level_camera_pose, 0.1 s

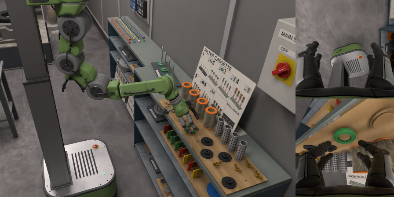R 246 808 966, 59 80 -11, 18 0 98, 67, tips 18 -41 147, 18 41 146, -18 41 147, -18 -41 146. L -512 1046 1615, 0 100 0, 100 0 0, 126, tips 18 74 147, 18 -74 147, -18 -74 147, -18 74 147. Base. Camera 1622, 2 57 82, 100 -3 0
R561702491559580489518500598067t500500500i500500500m500500500r500500500 L372762654500600500600500500126t500500500i500500500m500500500r500500500 B500500500

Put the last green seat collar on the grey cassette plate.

R561706491560580489518500598054t500504499i500494499m500494499r500505500
